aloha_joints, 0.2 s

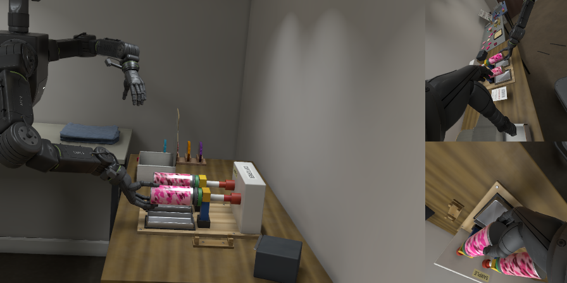R joints 12 55 -52 113 -10 -50 -98, 505 -268 105, 100 -8 0, 1 9 -100, 50, tips 12 8 105, 17 70 105, 4 72 105, -10 68 102, -23 66 92. L joints 100 63 -96 123 105 -55 -13, 422 140 330, -4 0 -100, -34 94 1, 81, tips 12 21 98, 18 -99 98, 3 -100 100, -11 -100 96, -23 -96 80. Torso joints 839. Base. Camera 375 -1784 624, 19 96 -22, 98 -17 9
[1.749, 1.107, -1.679, 2.145, 1.839, -0.953, -0.234, 1.00, 0.012, 0.021, 0.098, 0.018, -0.099, 0.098, 0.003, -0.100, 0.100, -0.011, -0.100, 0.096, -0.023, -0.096, 0.080, 0.217, 0.952, -0.900, 1.971, -0.179, -0.875, -1.710, 0.62, 0.012, 0.008, 0.105, 0.017, 0.070, 0.105, 0.004, 0.072, 0.105, -0.010, 0.068, 0.102, -0.023, 0.066, 0.092, 0.839, 0.000, 0.000, 0.000]

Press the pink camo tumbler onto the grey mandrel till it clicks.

[1.748, 1.106, -1.679, 2.142, 1.839, -0.953, -0.235, 1.00, 0.012, 0.021, 0.098, 0.018, -0.099, 0.098, 0.003, -0.100, 0.100, -0.011, -0.100, 0.096, -0.024, -0.097, 0.079, 0.256, 0.932, -0.904, 1.926, -0.149, -0.857, -1.734, 0.44, 0.014, 0.050, 0.091, 0.017, 0.048, 0.101, 0.004, 0.055, 0.102, -0.009, 0.061, 0.101, -0.023, 0.066, 0.092, 0.839, 0.000, 0.000, 0.000]
